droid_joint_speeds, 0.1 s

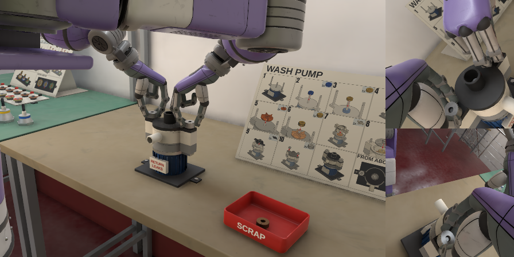R joints 95 29 -96 72 124 -73 -84, 469 -61 157, 0 -1 -100, -48 88 -1, 17, tips 14 30 125, 25 62 126, 6 62 126, -10 40 61. L joints 94 42 -98 113 48 -58 59, 468 63 156, -1 1 -100, -90 43 1, 18, tips 16 -30 124, 24 -63 126, 6 -64 125, -10 -41 62. Torso joints 520. Base. Camera -167 -525 416, 77 55 -33, 59 -81 3

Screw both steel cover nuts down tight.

[0.11, 0.40, -0.22, 0.72, -0.41, 1.03, 1.56, 0.97, 0.000, 0.000, 0.000, 0.000, 0.000, 0.000, 0.000, 0.000, 0.000, 0.000, 0.005, -0.014, 0.42, 0.03, -0.49, -0.42, 1.54, 0.95, -2.30, 0.97, 0.000, 0.000, 0.000, 0.000, 0.000, 0.000, 0.000, 0.000, 0.000, 0.000, -0.001, -0.010, 0.002, 0.000, 0.000, 0.00]
